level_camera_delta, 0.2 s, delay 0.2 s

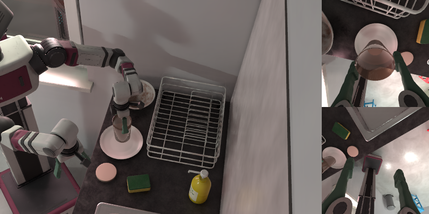R -234 1252 724, 0 100 0, -82 0 -57, 100. L -85 1433 1056, 0 100 0, 34 0 -94, 86. Camera 1594, 5 78 62, 100 -6 0

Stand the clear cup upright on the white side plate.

R500500500 L495513498500500500484
